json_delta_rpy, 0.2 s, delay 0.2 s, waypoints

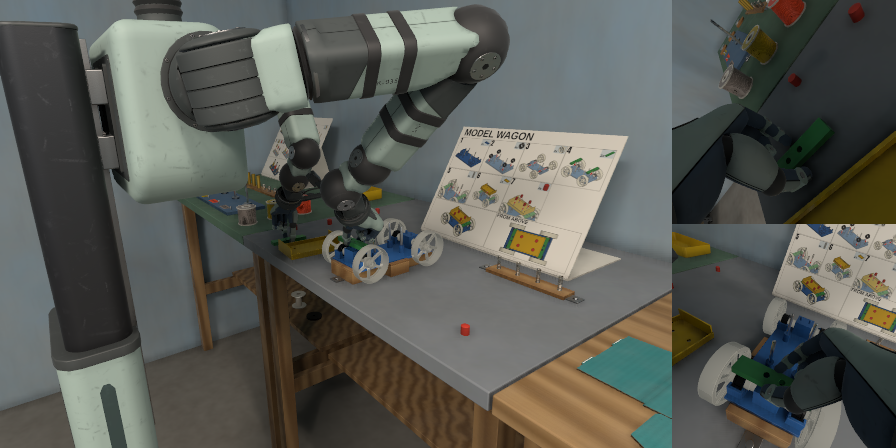R 378 -3 79, 0 58 -82, 100 -2 -1, 8, tips 13 25 104, 13 54 105, 6 37 56, -9 35 49. L 370 285 13, 1 1 -100, -7 -100 -1, 19, tips 13 -17 104, 13 -61 105, 5 -37 62, -8 -34 56. Base. Camera -120 -728 374, 51 81 -28, 84 -54 -4

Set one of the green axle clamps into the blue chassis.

{"right": {"position": {"x": 0.5, "y": -0.6, "z": -1.4}, "grip": 0.00, "thumb": {"thumb_x": 0.2, "thumb_y": 4.6, "thumb_z": -1.1}, "index": {"index_x": 0.5, "index_y": -4.5, "index_z": -1.1}, "middle": {"middle_x": 0.0, "middle_y": 0.1, "middle_z": 0.2}, "ring": {"ring_x": 0.0, "ring_y": 0.0, "ring_z": 0.1}}, "left": {"position": {"x": -0.1, "y": 0.0, "z": 0.1}, "rotation": {"roll": 0.1, "pitch": 0.3, "yaw": 0.4}, "grip": 0.24, "thumb": {"thumb_x": -0.1, "thumb_y": 0.0, "thumb_z": 0.0}, "index": {"index_x": 0.0, "index_y": -0.1, "index_z": 0.0}, "middle": {"middle_x": -0.3, "middle_y": -0.1, "middle_z": -0.1}, "ring": {"ring_x": 0.0, "ring_y": 0.0, "ring_z": 0.3}}, "base": {"forward": 0.1, "left": -0.2, "turn_left": 0.0}}
